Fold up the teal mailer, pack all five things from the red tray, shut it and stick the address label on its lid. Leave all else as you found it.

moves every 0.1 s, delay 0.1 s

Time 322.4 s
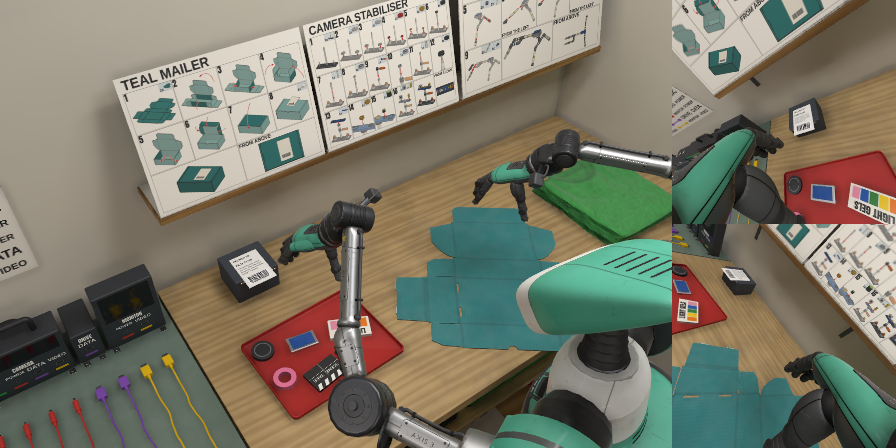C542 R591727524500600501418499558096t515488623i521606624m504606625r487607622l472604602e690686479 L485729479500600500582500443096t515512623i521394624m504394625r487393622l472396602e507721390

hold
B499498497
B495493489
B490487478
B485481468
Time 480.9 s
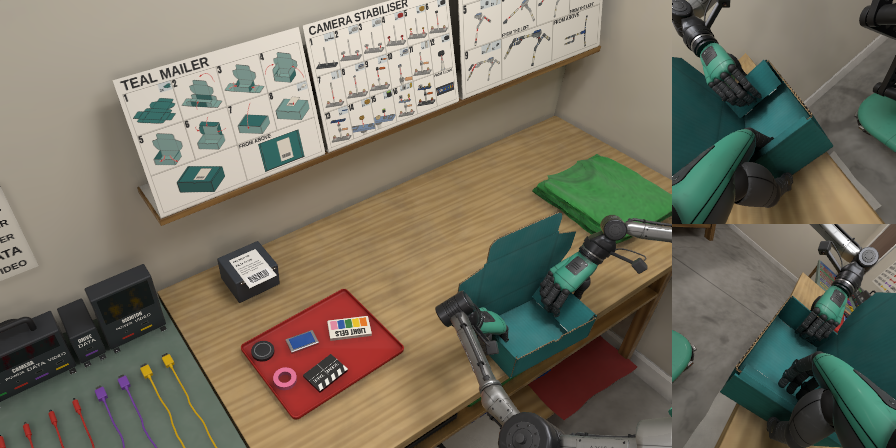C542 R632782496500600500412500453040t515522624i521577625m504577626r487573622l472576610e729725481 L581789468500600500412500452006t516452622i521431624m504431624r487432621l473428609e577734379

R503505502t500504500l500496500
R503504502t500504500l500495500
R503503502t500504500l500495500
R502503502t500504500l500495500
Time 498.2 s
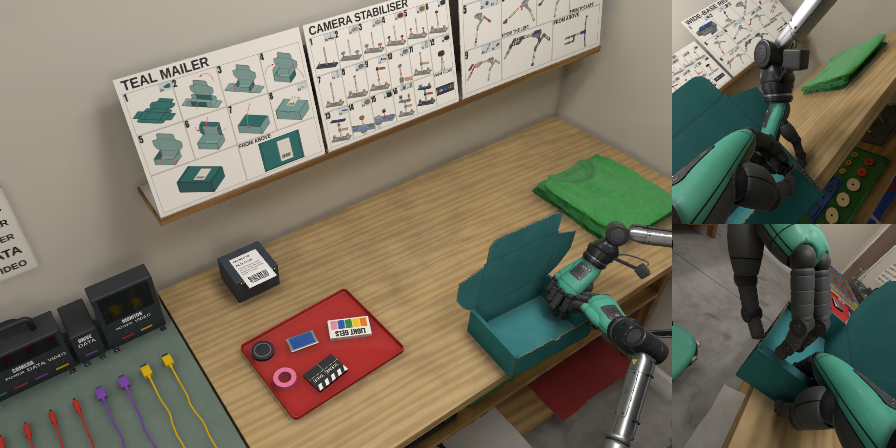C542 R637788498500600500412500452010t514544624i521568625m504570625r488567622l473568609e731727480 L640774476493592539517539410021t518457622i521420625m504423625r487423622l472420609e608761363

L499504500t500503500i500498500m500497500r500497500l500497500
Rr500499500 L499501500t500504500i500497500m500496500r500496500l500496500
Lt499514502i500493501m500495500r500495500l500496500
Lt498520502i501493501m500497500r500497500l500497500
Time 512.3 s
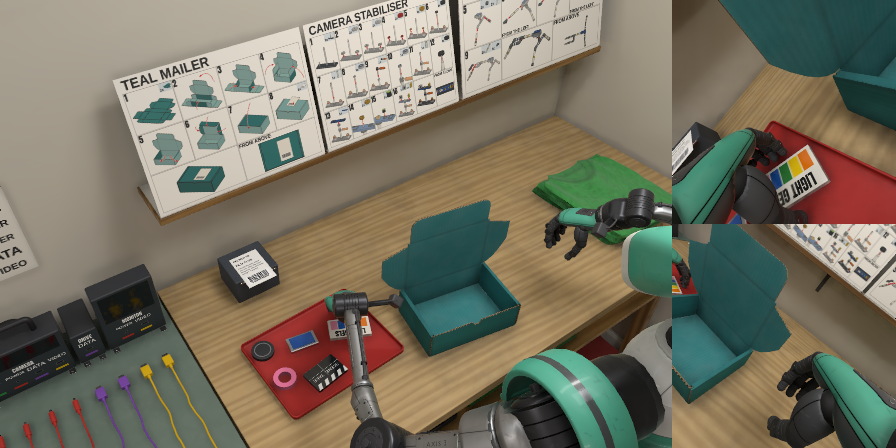C542 R627748511488599502437491577033t515523625i521571626m504571625r487572622l473574609e726706457 L503789487500600500514500401073t515497624i521409626m504409625r487408622l473407608e517738379

hold
L500503499500500500500
Lm500499501
hold
Lt500497500i500502500m500503500r500503500l500506501
Lt500494500i500504500m500505500r500505500l500508501
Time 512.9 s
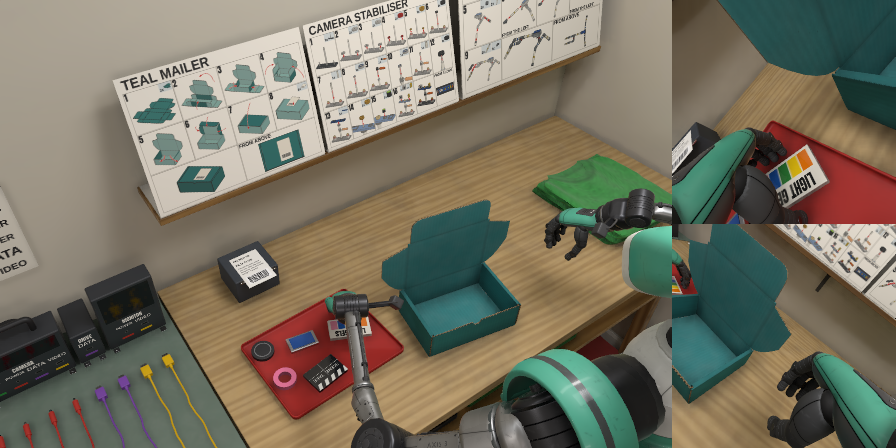C542 R627748511488599502437491577033t515523625i521571626m504571625r487572622l473574609e726706457 L503789487500600501514501401073t515497624i521409626m504410625r487408622l473407608e517739379

Li500504500l500507501
Li500504500m500505500r500505500l500506500
Lt500494500i500505500m500505500r500505500l500505500
Lt500494500m500505500r500505500l500505500
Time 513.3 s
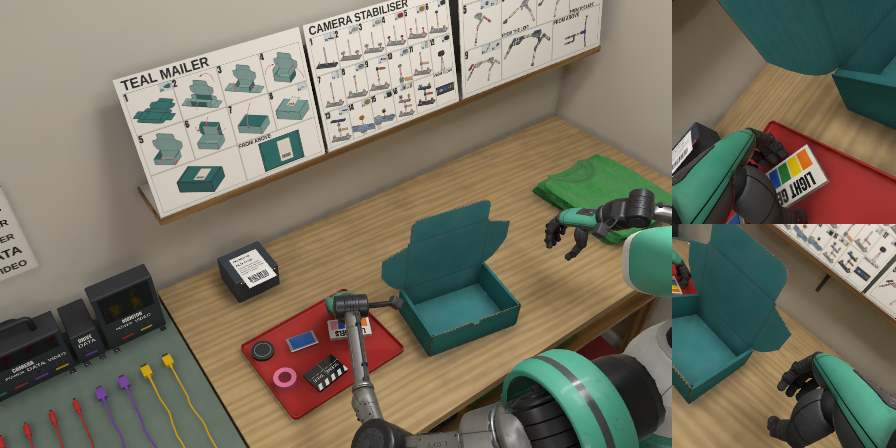C542 R627748511488599502437491577033t515523625i521571626m504571625r487572622l473574609e726706457 L503789487500600500514500401066t515495624i521414626m504414625r487414622l473417609e517739379

Lt500494500i500505500m500505500r500505500l500505500
Lt500494500i500505500m500505500r500505500l500505500
Lt500493500i500505500m500505500r500505500l500505500
Li500505500m500505501r500505500l500505500
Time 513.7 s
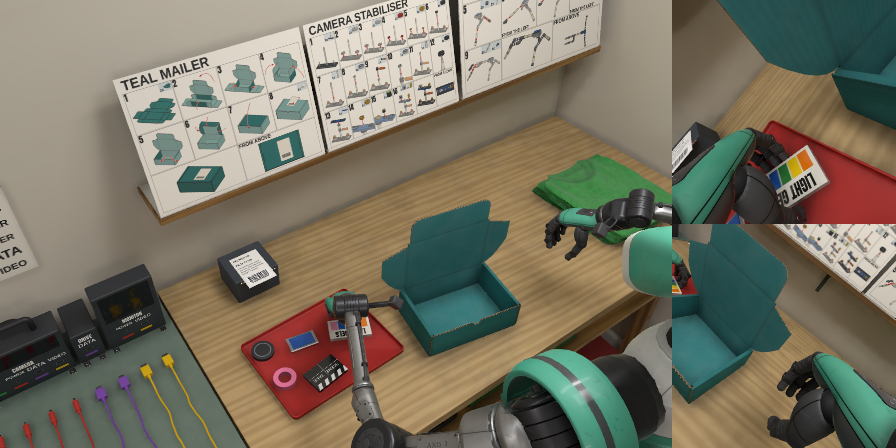C542 R627748511488599502437491577033t515523625i521571626m504571625r487572622l473574609e726706457 L503789487500600500514500401058t515493624i521420626m504419625r487420622l473424609e517739379

Lt500493501i500505500m500505501r500505500l500505500
Lt500498500i500505500m500505500r500505500l500505500
Li500500499m500505500r500500499l500505500
Lt500497500i500501500m500501500r500501500l500499500
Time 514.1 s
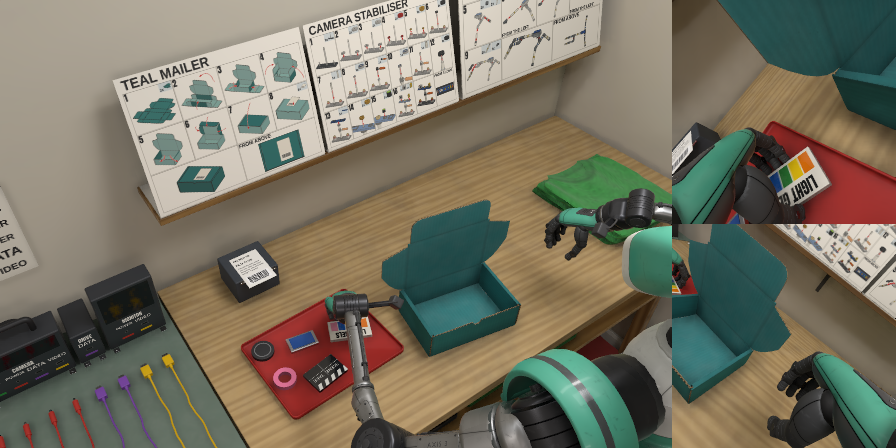C542 R627748511488599502437491577033t515523625i521571626m504571625r487572622l473574609e726706457 L503789487500600501514501401052t515491624i521424626m504424626r487425622l473430609e517739379

Lt500492500i500503500
Lt501487499i500506499m500502499r500501500
Lt501486499i500507499r500502500
Lm500504499
Lt500486499i500507499
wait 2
L500499500
L500495500
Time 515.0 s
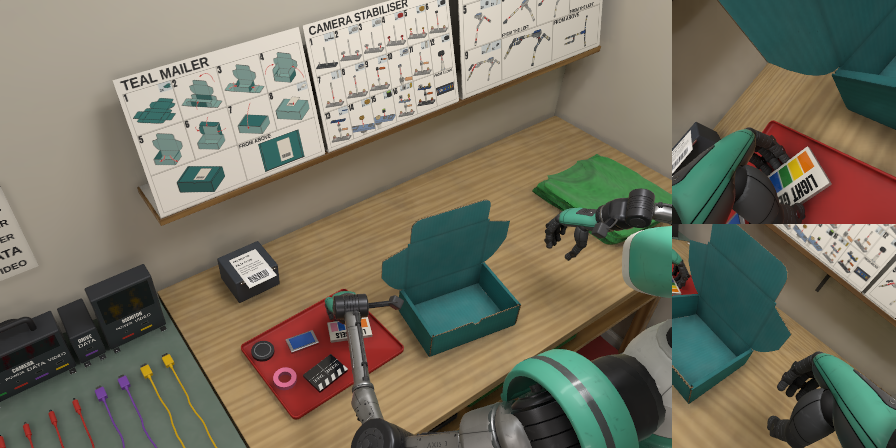C542 R627748511488599502437491577033t515523625i521571626m504571625r487572622l473574609e726706457 L503789487500600500514500401051t515489624i521424625m504424625r487425622l473428609e517739379

L500491500
L500486499r500503499
L502470496500499500500
L504454492500498500500
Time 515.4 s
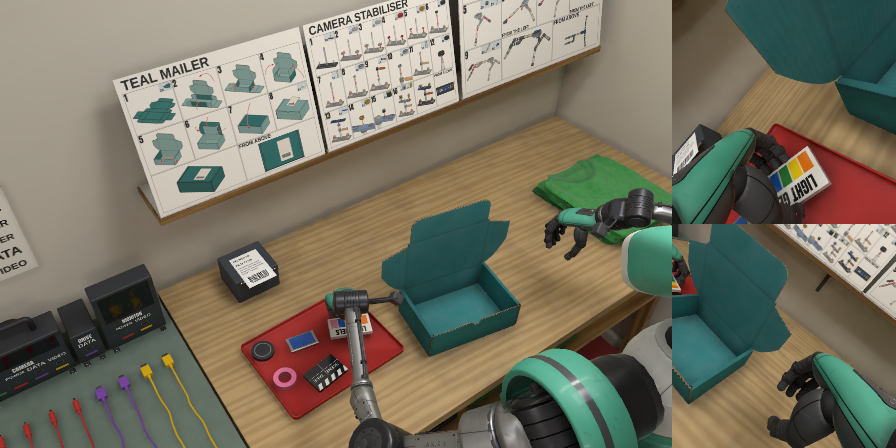C542 R627748511488599502437491577033t515523625i521571626m504571625r487572622l473574609e726706457 L503784486500600500514500401050t515489624i521424625m504424625r487425622l473428609e516738379

L511452481500496500500
L519460471500494500500
R500500499 L532469474500493500500
L543477484499493499500
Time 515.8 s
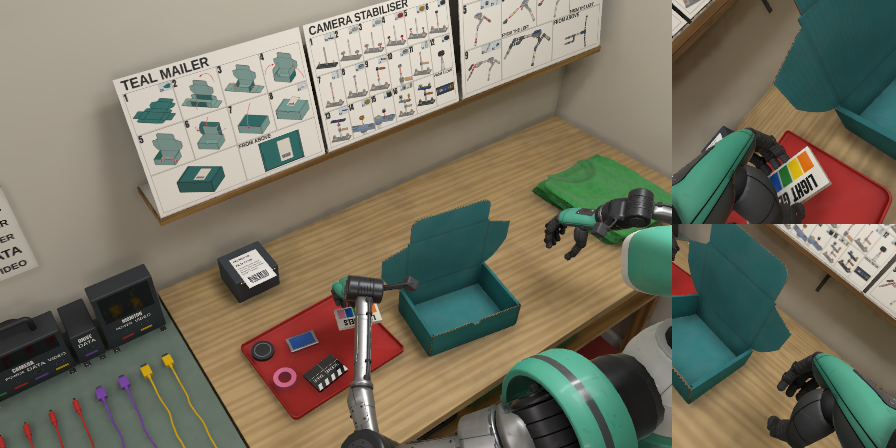C542 R627748511488599502437491577033t515523625i521571626m504571625r487572622l473574609e726706457 L509766478499600501521501402050t515489624i521424625m504424625r487425621l473428609e512734372

L550487501499494499500
L553495515499496500500e513511528
L553498522499496500500e517511536
L553499522
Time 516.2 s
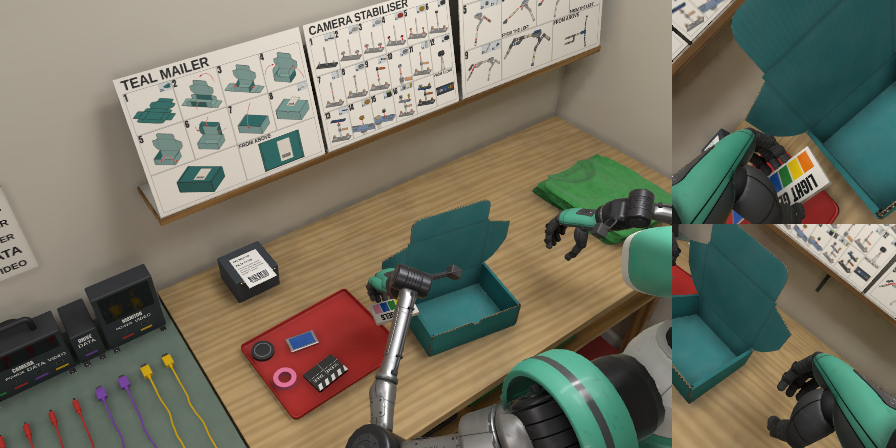C542 R627748511488599502437491577033t515523625i521571626m504571625r487572622l473574609e726706457 L531761479499600500529501404050t515489624i521424625m504424625r487425621l473428609e514737375

L553499522500497499500
L553499522500496500500
L552499522500497500500
L552499522500497500500
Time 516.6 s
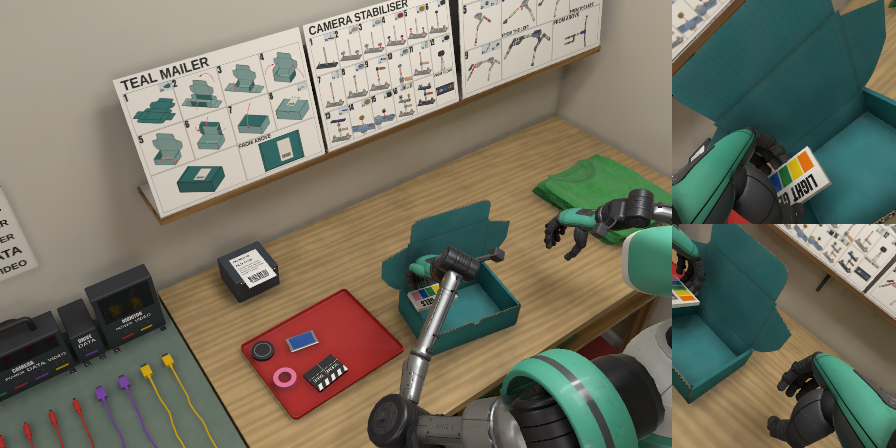C542 R626748511488599502437491577033t515523625i521571626m504571625r487572622l473574609e726706457 L553761489500600500534500406050t515489624i521424625m504424625r487425621l473428609e525741392

L552502522500497500500
L549508521501497500500
L539523517501497500500
L527538513e520507506
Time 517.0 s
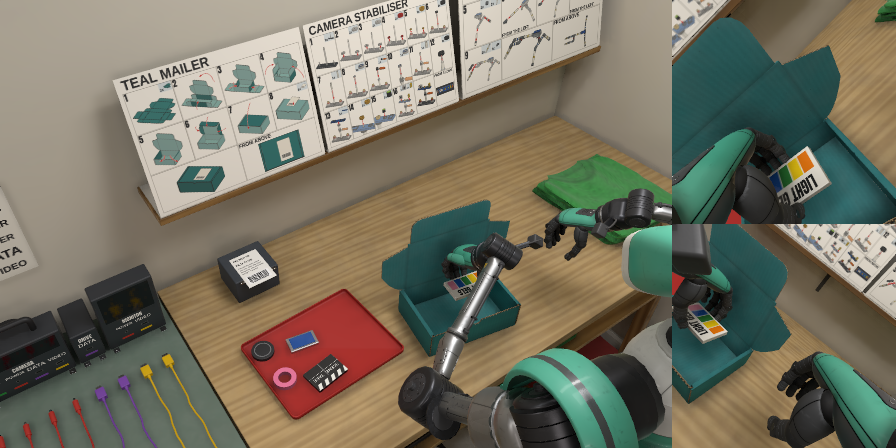C542 R627748511488599502437491577033t515523625i521571626m504571625r487572622l473574609e726706457 L575763499500600500538500408050t515489624i521424625m504424625r487425621l473428609e539742406

L513550507e511509496
L503551503e506511490
L498533500e502508492
L498513499
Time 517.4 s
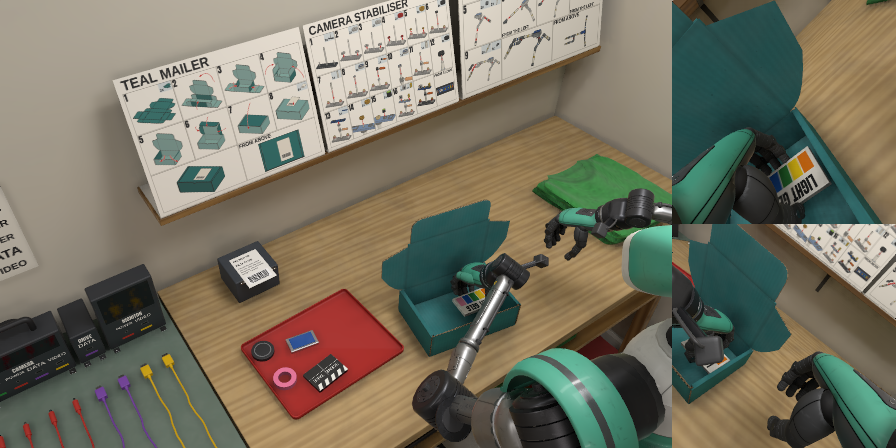C542 R627748511488599502437491577033t515523625i521571626m504571625r487572622l473574609e726706457 L580783501500600500539500408050t515489624i521424625m504424625r487425621l473428609e546746406

hold
hold
L500504499
L500508500
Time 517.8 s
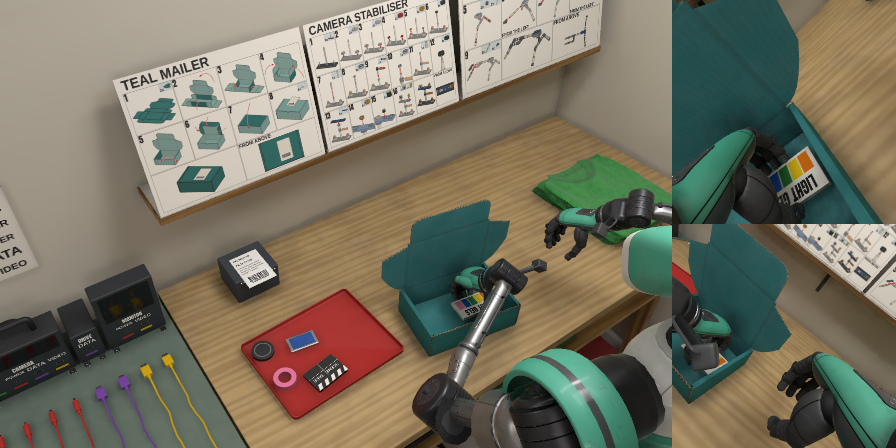C542 R627748511488599502437491577033t515523625i521571626m504571625r487572622l473574609e726706457 L580784501500600500539500408050t515489624i521424625m504424625r487425621l473428609e546747405

L500510500
L500509500500499500500
L499506499
hold
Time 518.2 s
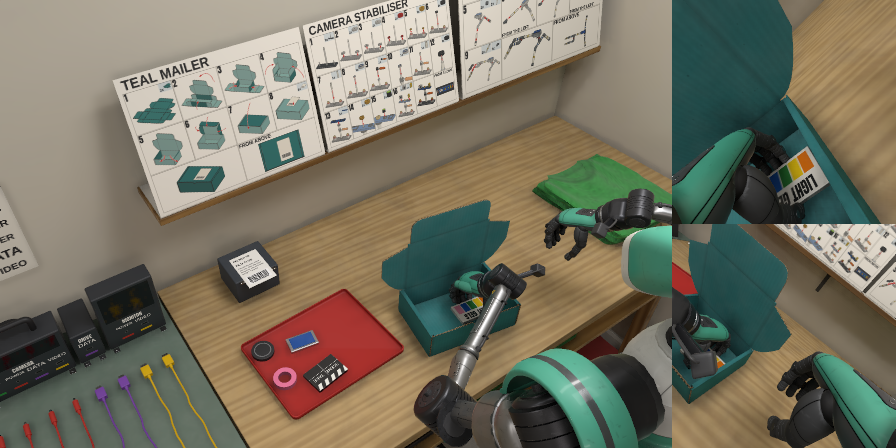C542 R627748511488599502437491577033t515523625i521571626m504571625r487572622l473574609e726706457 L580789501500600500540500408050t515489624i521424625m504424625r487425621l473428609e546747405

hold
L500499500
hold
L500501500
L500502500
hold
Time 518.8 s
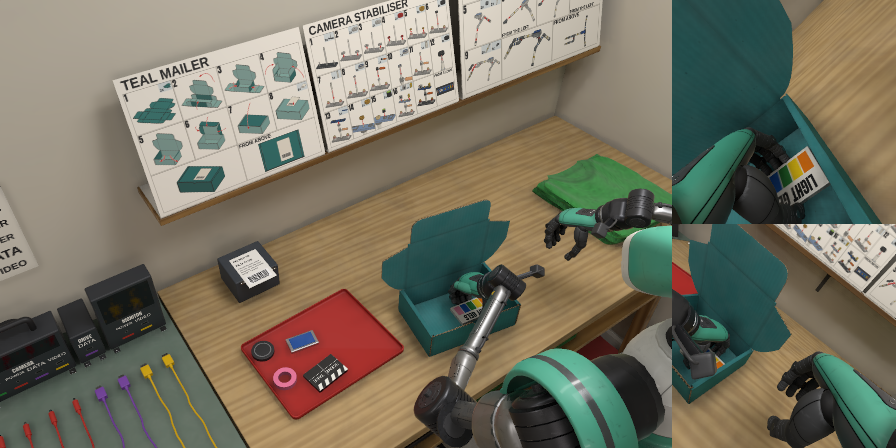C542 R627748511488599502437491577033t515523625i521571626m504571625r487572622l473574609e726706457 L580789501500600500540500408050t515489624i521424625m504424625r487425621l473428609e546748404

hold
Lt499493500i499504500m500502500r500501500
Lt500501500i500501500m500501500r500501500
Li500499500m500499500r500499500l500499500
Lt500501500i500498500m500498500r500498500l500498500
Lt500501500i500497500m500497500r500497500l500497500
L500501500t500502500i500496500m500496500r500496500l500496500
Lt500506500i500489500m500489500r500489500l500489500
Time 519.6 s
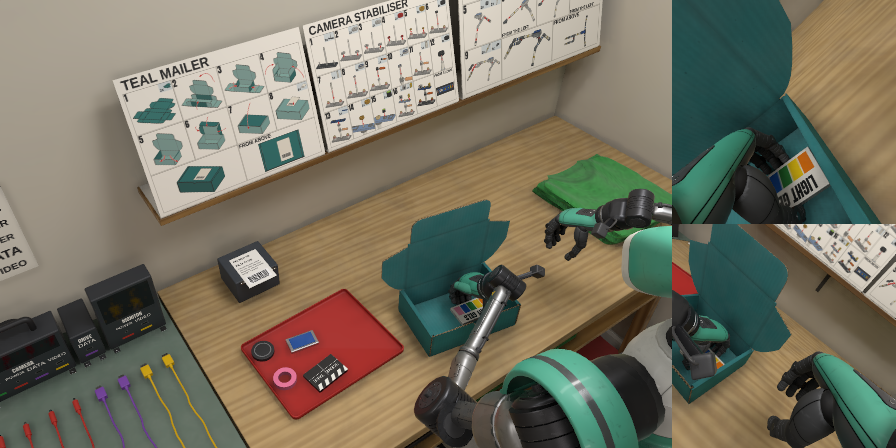C542 R627748511488599502437491577033t515523625i521571626m504571625r487572622l473574609e726706457 L580789501500600500540500408055t515492624i521422625m503422625r487423622l473426609e546748404

Lt500506500i500488500m500488500l500488500
Lt500506500i500489500m501488500l500491500
L500501500
Lt500498500i500501500m501497500l500497500
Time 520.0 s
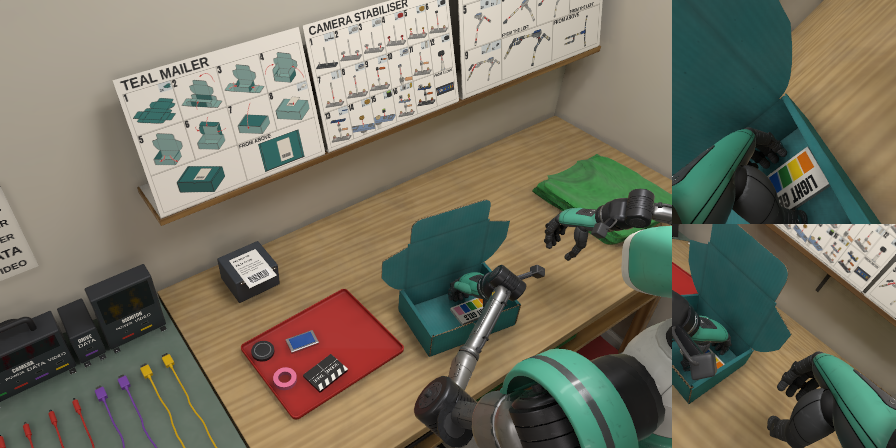C542 R627748511488599502437491577033t515523625i521571626m504571625r487572622l473574609e726706457 L580789501500600500540500408072t515497624i521410625m504411625r487413622l473413609e546748404

Lt500494500i500504500m500502500
Lt501488500i500506500m500505500
Lt501486500i500506500m500506500
L500486499t501487500i500505500m500505500
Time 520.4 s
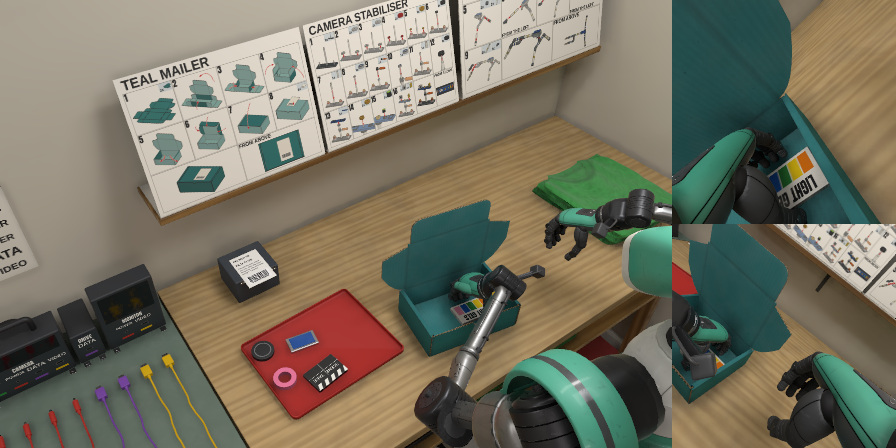C542 R627748511488599502437491577033t515523625i521571626m504571625r487572622l473574609e726706457 L580789501500600500540500408066t515493624i521414625m504412625r487412622l473410609e546748404

L500460498t500492500
L497441496t499506500i500498500m500499500r501501500l499500500e490487510
L491438492t499510500i500496500m500498500r501500500e486485509
L476450485
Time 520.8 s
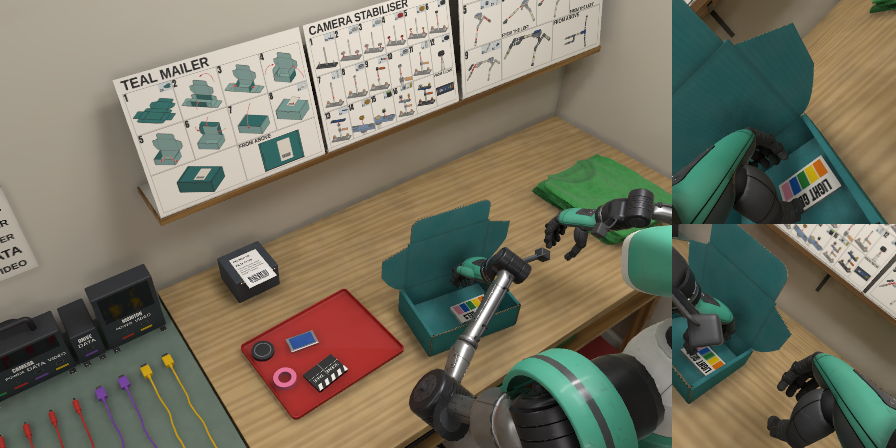C542 R627748511488599502437491577033t515523625i521571626m504571625r487572622l473574609e726706457 L579772500500600501540501408057t515487624i521416625m504415625r487413622l473411609e544745407

L458471476499499500500t500504500
L446488471
L442496469499499500500
L441500469500498500500
